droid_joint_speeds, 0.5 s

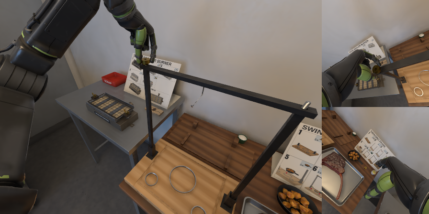R joints 72 140 -64 108 122 -64 -24, 178 -582 1150, 0 0 -100, 100 -9 0, 96, tips 15 -12 123, 21 106 124, 4 106 125, -13 107 122, -28 104 102. L joints 108 39 -61 89 78 -102 40, 512 186 1301, 1 -1 -100, -99 14 -1, 5, tips 0 -32 124, 30 -60 126, 7 -45 69, -10 -42 62, -22 -40 56. Torso joints 458. Base. Head 16 37. Camera 104 21 1441, 77 21 -60, 27 -96 0

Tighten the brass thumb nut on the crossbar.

[0.00, 0.00, 0.00, 0.00, 0.00, 0.00, 0.00, 0.00, 0.000, 0.000, 0.000, 0.000, 0.000, 0.000, 0.000, 0.000, 0.000, 0.000, 0.000, 0.000, 0.000, 0.000, 0.000, 0.00, 0.00, 0.00, 0.00, 0.00, 0.00, 0.00, 0.78, 0.029, 0.023, 0.000, -0.029, -0.022, -0.001, 0.000, 0.000, 0.000, 0.000, 0.000, 0.000, 0.000, 0.000, 0.000, 0.000, 0.000, 0.000, 0.000, 0.00, 0.00]
